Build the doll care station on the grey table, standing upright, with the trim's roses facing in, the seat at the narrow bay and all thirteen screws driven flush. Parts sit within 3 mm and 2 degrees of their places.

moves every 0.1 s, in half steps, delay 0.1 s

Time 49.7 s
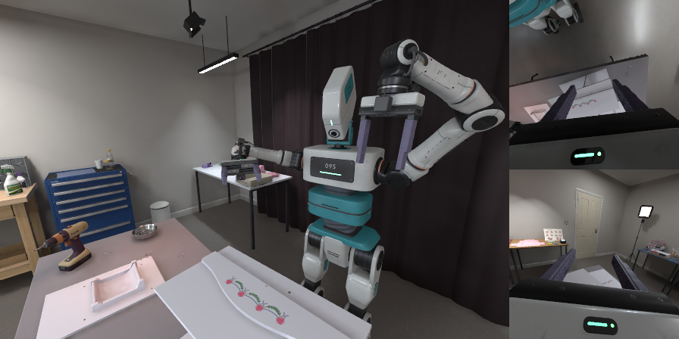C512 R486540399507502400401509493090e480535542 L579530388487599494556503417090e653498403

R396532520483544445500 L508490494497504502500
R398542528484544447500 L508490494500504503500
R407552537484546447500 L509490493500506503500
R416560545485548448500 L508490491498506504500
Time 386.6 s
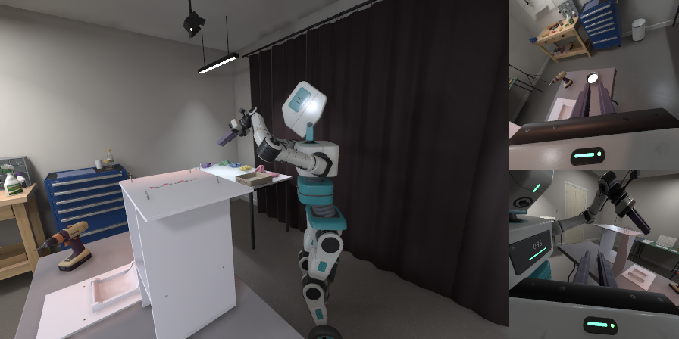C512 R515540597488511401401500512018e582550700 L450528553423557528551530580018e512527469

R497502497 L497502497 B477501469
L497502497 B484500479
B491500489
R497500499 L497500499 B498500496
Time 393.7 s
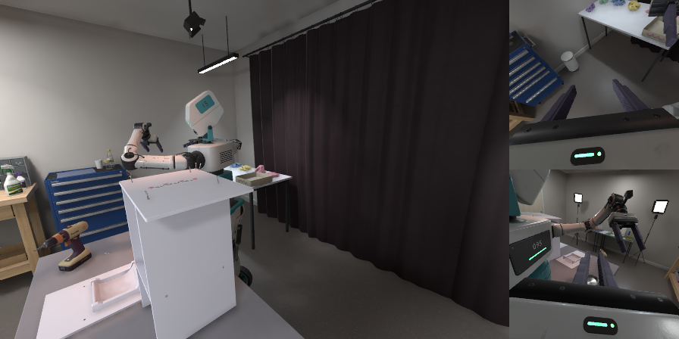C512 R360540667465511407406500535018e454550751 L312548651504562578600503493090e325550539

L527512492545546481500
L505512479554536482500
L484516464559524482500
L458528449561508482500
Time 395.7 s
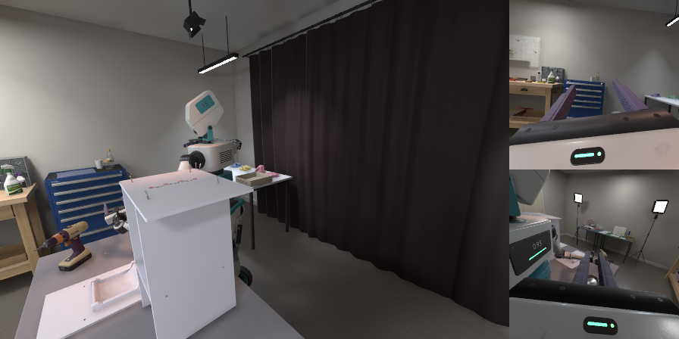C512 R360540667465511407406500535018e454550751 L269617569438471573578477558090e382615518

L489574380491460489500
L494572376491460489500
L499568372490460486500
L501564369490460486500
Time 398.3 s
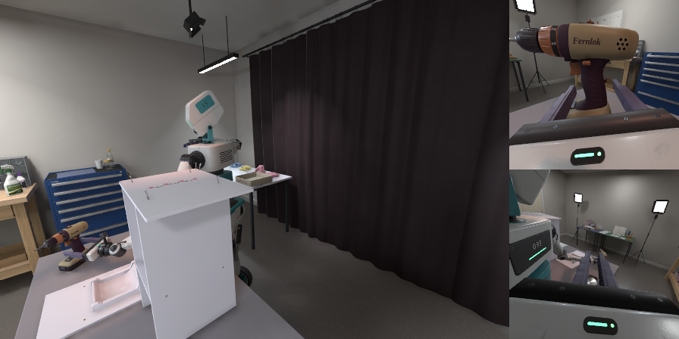C512 R360540667465511407406500535018e454550751 L250653506401499516516480597090e375616523

hold
L502500501500500500460
L500500500500500500460
L500500500501500498460
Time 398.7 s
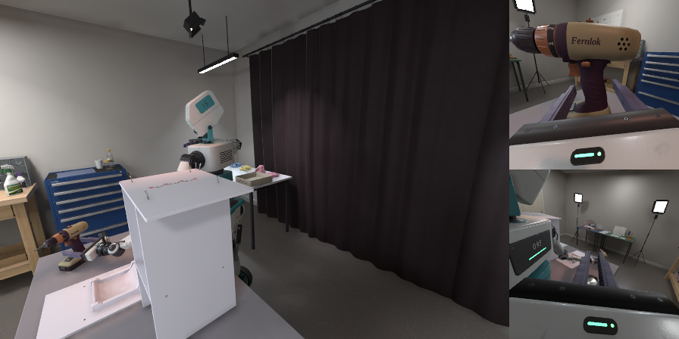C512 R360540667465511407406500535018e454550751 L249653506401499516516481597090e374616523

hold
L500500500500500500460
L500500500500500500460
L500500500500500500460
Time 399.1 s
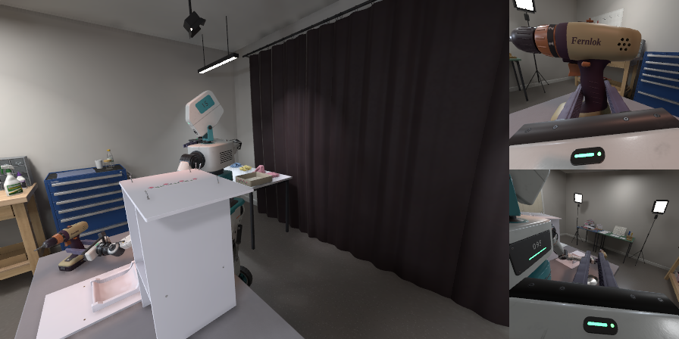C512 R360540667465511407406500535018e454550751 L249653506401500516516480597048e375616523

L501502498500498500460
L500502497500498500490
L501502498500500500490
L501502498500500500490
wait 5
R498492496496500495500 L500474497
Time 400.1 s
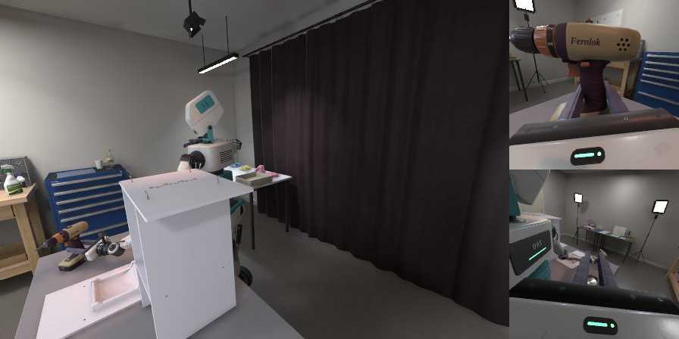C512 R360540667465511407406500535018e454550751 L249653506401500516516480597047e375616523

R497482490492500490500 L500446500
R496474488490500486500 L497414518500504503500
R498470489490502483500 L496402548497510508500e532484464
R496466488488502479500 L496426593494520508500e518490481
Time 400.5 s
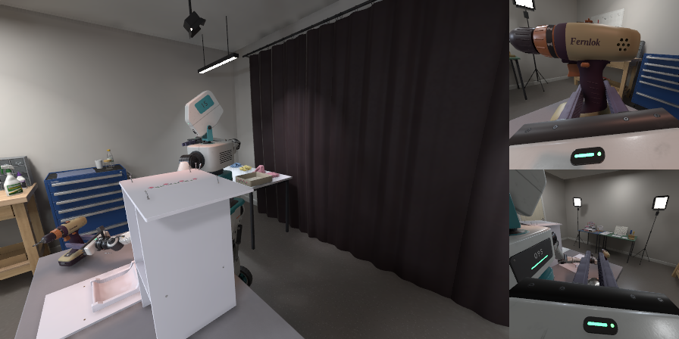C512 R359536665466509406407510535018e452549751 L249643508401501517516478596047e381616519

R495464482486502478500 L497456633494528508500e502502501
R495462479486500478500 L502470648496530509500e494506508
R497462481484500477500 L507472647497530508500e491506509
R498462479486500475500 L514468644497530508500e491504509
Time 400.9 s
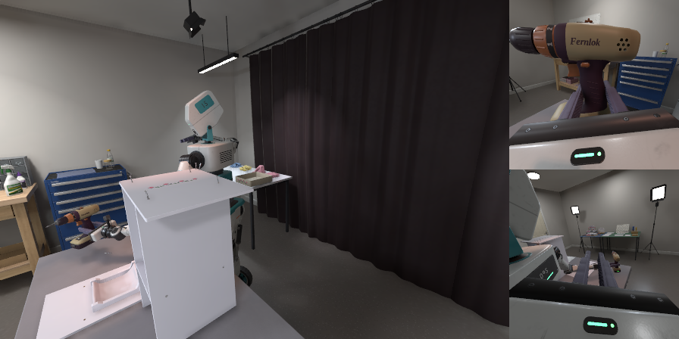C512 R357528661467506406411529534018e448547752 L249637536407498536536481592047e384615517

R499462480486500475500 L519466643496530509500e490502508
R500464478487500476500 L526464640496530509500
R501466478487500476500 L532460639496530509500
R501464478488500475500 L536456640495530511500
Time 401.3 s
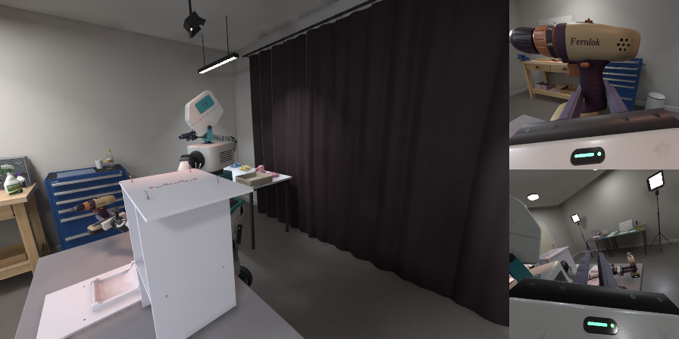C512 R356519655467503405419551529018e442543751 L254631570419495558558485580047e381616519

R501466478487500474500 L541454636495530511500
R501466478487500474500 L546452633496528512500
R503468478488500475500 L550444628496528512500
R504468476490502476500 L547428618498526510500
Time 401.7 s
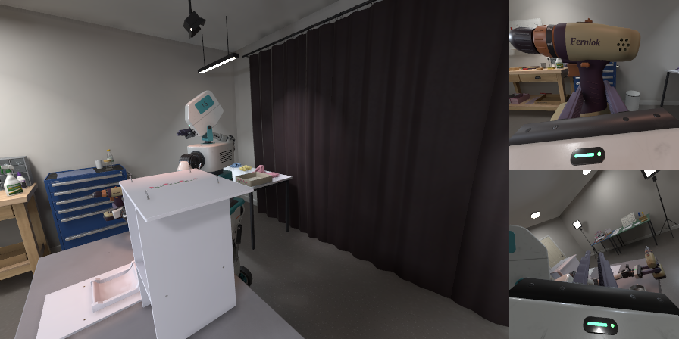C512 R356513650468501405430567524018e439540751 L262625596431493572573490568047e378616520

R504468476490500476500 L535406600499524509500
R504470476488500475500 L520384580500520507500
R503470475488500475500 L502366563501516506500
R504472473488500475500 L498358555502516504500
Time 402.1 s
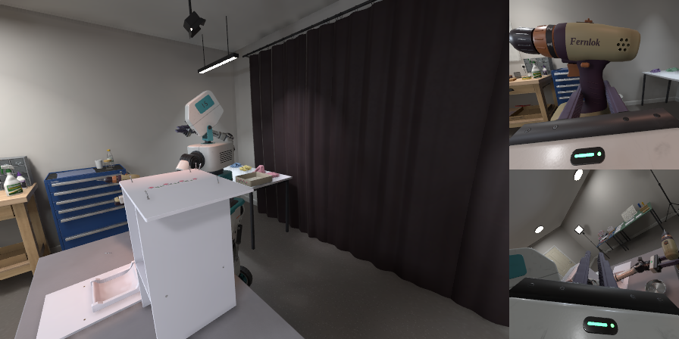C512 R356506645468500405445581518018e436535749 L268606616445492583583492555047e369610518

R506472475490500473500e495468489 L497358554500516503500
R506472475491500474500 L497360554500514503500
R506472475491502474500 L497356554502514504500
R504474476491502474500 L497358554503514502500
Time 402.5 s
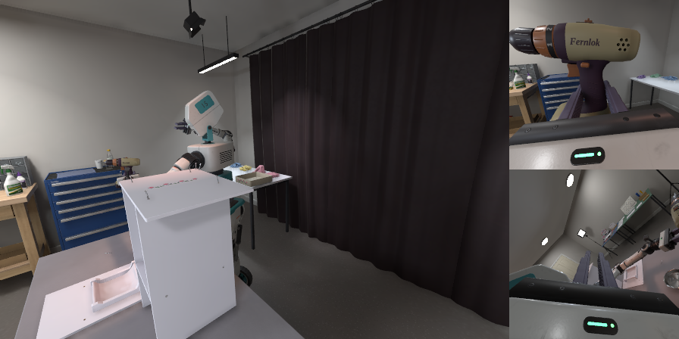C512 R356499639467499406465593511018e434527746 L268575630457492590590491542047e348586514

R507476476491502474500 L495358553503514502500e437408524
R506476475491502474500 L495356555502514504500e443412533
R506478475490502476500 L495354555502514504500e446414543
R505480479490502476500 L495356555503514502500e452422552
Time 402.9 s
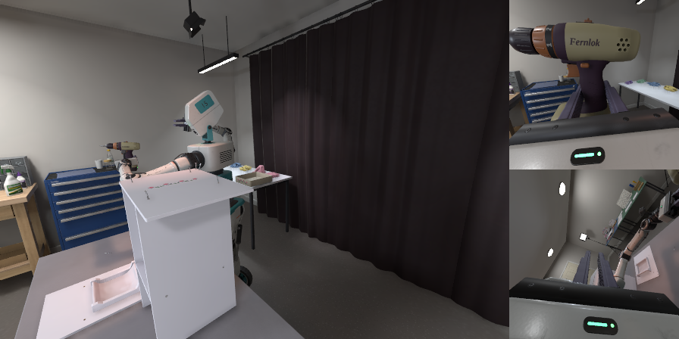C512 R357494633466499406484599505018e433520744 L267548643469492595595489531047e335567521

R505482479493502478500 L494354554505514503500e458430561
R505482479494502481500 L495352555505514503500e462430568
R507486480493502483500e500486493 L498354555505512503500e467428575
R506488487493502485500e501486491 L498362552503512502500e475430578
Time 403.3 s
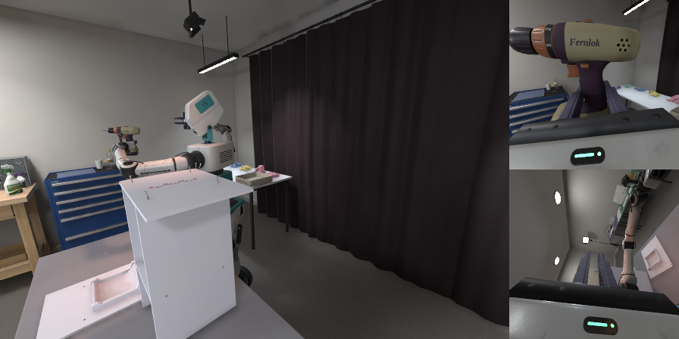C512 R357491629464500407500600499018e433515741 L266521655480492598597487519047e326552536

R506490487496500488500 L497374547503510502500e481434582
R505492489497500490500 L498396535505508503500e491446569
R504494491497502493500 L501422523505504503500
R505494493498502496500 L500450510
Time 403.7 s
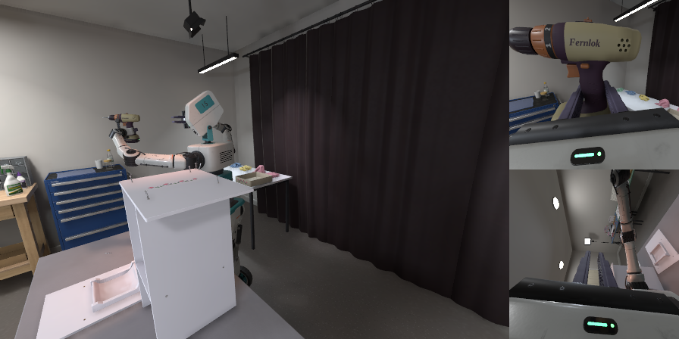C512 R357489627464500407508600497018e433512739 L266502664488491599599487511047e324541550

R505498496500500497500
L501488498502500504500
hold
R503498500
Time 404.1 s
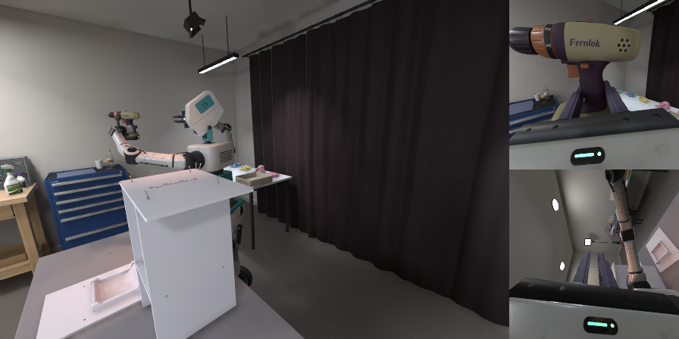C512 R357489626464500407510599496018e434512739 L265501664488490599599487511047e324540551

hold
hold
L504490498
R507498497 L507488497
R510498497 L508486496
